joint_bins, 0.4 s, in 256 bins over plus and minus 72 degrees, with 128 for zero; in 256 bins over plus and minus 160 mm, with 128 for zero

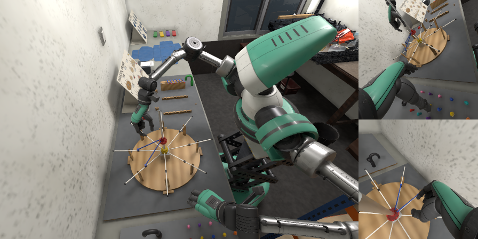R joints 130 28 -114 84 118 -51 29, 585 -7 212, -27 19 -94, 88 44 -17, 18, tips 15 24 125, 15 70 126, 7 44 75, -10 40 66, -21 39 59. L joints 67 113 -53 124 129 -59 -49, 379 349 177, 0 1 -100, -57 82 0, 96, tips 15 12 123, 21 -106 124, 4 -106 125, -12 -107 122, -28 -104 102. Torso joints 174. Base. Camera 494 516 826, -8 -68 -73, -99 14 -2

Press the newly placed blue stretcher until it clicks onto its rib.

134 147 122 162 113 153 148 47 128 128 128 128 128 128 128 128 128 128 128 128 128 128 128 128 128 128 128 128 128 128 255 128 128 128 128 128 128 128 128 128 128 128 128 128 128 128 128 128 128 128
